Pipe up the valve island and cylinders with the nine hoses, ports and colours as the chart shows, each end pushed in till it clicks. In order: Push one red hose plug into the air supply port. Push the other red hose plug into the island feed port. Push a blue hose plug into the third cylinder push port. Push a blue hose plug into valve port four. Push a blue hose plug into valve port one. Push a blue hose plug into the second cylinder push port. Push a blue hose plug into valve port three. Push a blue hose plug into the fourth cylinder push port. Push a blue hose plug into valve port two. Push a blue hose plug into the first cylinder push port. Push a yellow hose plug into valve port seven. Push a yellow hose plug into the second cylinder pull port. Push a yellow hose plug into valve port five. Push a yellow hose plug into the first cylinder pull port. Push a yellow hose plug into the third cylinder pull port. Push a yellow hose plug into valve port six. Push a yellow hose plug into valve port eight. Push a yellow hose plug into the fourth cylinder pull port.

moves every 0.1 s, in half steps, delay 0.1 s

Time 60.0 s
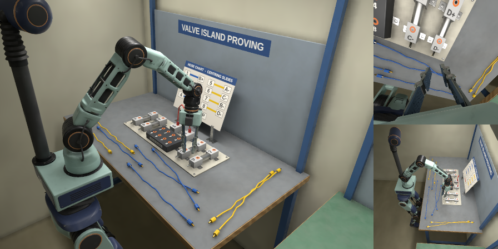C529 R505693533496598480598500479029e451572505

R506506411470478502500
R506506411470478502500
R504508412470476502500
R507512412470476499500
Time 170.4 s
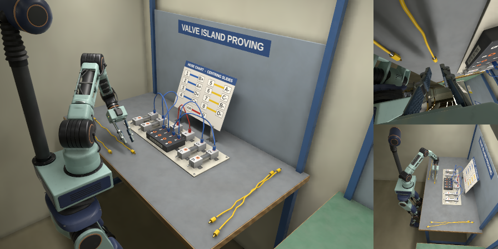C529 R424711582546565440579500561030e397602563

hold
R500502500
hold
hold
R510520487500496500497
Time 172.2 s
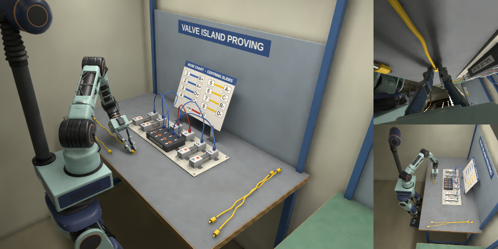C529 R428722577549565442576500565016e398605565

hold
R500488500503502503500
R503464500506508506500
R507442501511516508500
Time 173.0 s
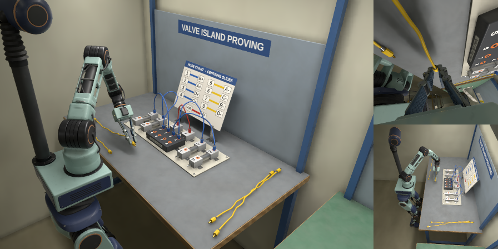C529 R431707578534577446585499552015e406590555

R526474508523526511500
R528478508523526511500
R527482507523526508500
R527484507524526507500
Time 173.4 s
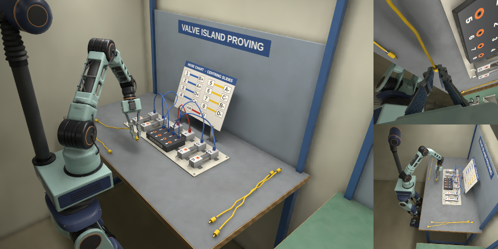C529 R437701580517588455594500534015e415581546

R528486505524526507500
R527488504526526505500
R527488504527526504500
R527488504525526502500
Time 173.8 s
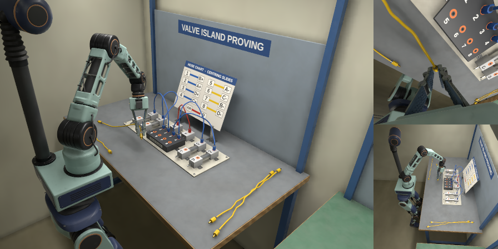C529 R443698581504595470599500515015e420574537

R527490504524526501500
R524492504525526500500
R523492503527526498500
R521492501525526497500
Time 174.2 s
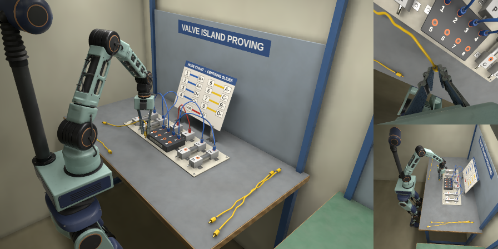C529 R449696582499599489600500494015e422569528

R523494503525526497500
R521494504525526494500
R520494503524526493500
R520494503525526491500
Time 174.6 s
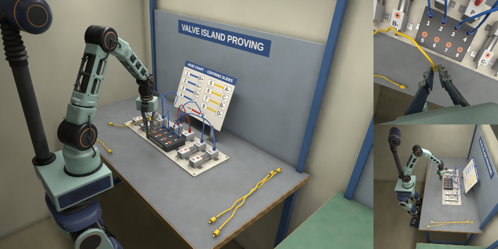C529 R454694583502600509597500474015e421564520

R520496503525526491500
R518496504524526490500
R518496507522526488500
R518498507521526487500
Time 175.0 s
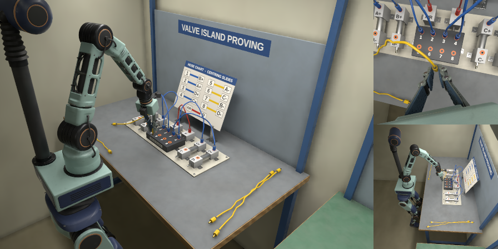C529 R458693583513596526590500455015e419561514

R518500507521528487500
R519500510521528484500
R519502510520526483500
R524506518520526483500
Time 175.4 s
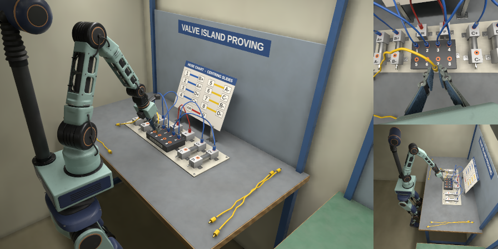C529 R462693585528589537578500438015e412560516

R534514528518526481500
R533526526514522483500e457542576
R523538519510514487500e481542568
R514540508504506493500e498534551
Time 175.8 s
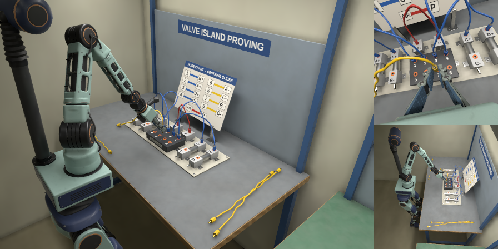C529 R468696590546579541566501425015e401566530

R504530504e506520528
R499516501500500500500e507510513
hold
R500502500
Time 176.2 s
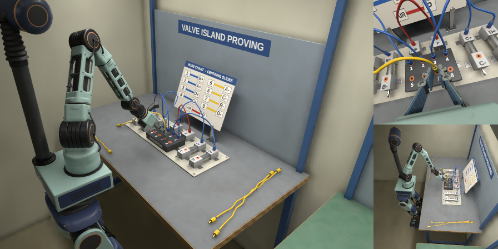C529 R470703591550576541563500423015e401572538

hold
hold
hold
R499508499503500500500
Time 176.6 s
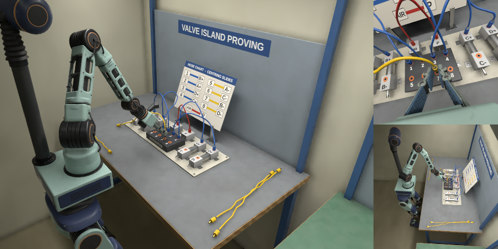C529 R470703591550576541564500423015e401572538

R496514499506500500500
R496512499504500499500
R499508499
R500508500
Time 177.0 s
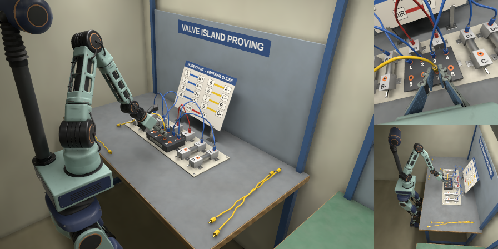C529 R469705591550575543563502423015e402573540

R500512500
R500516500
R499516499499500501500
R500514500
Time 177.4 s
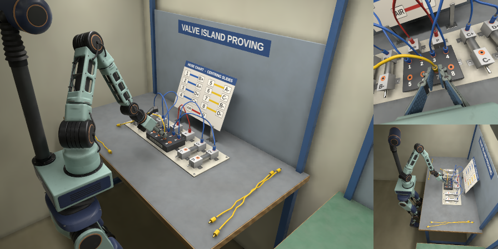C529 R469707591550575543563502423015e403575541

hold
hold
hold
hold
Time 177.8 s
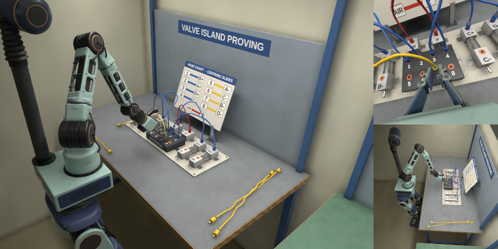C529 R469708591550575543563502423015e403575542

R499514499
R499522499497500503500
R499528499
R499532499
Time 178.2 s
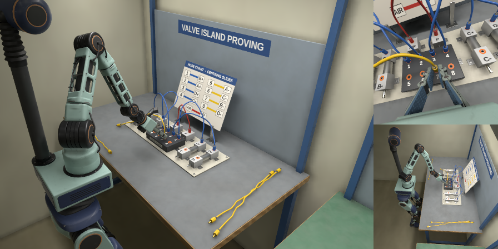C529 R469709591550575543563502423015e404576543

R499526499496500504500
hold
hold
R499512499496500504500
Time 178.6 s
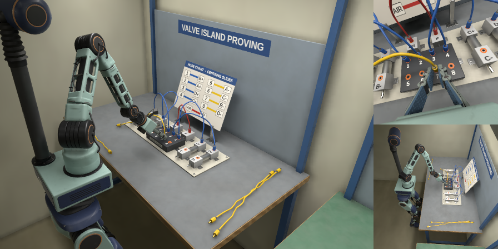C529 R469710591551574544563503423015e404577544

R499502499496500501500
R499498499497500500500
R500496500
hold
